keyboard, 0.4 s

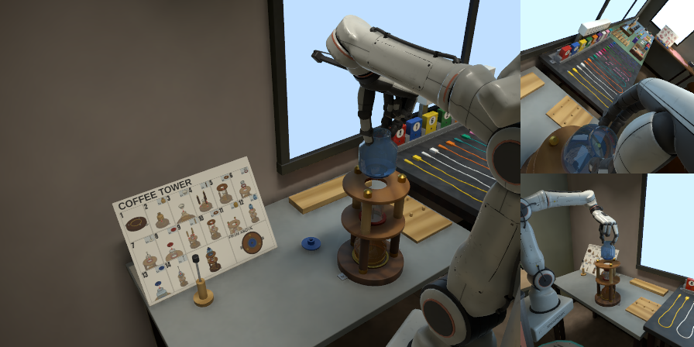R 258 510 1001, 1 100 0, 78 -1 62, 49, tips 21 30 177, 33 100 178, 9 100 178, -15 61 80, -31 59 72. Base. Camera 935, -4 52 85, 100 7 0

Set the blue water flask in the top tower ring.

> f12 s2 x14
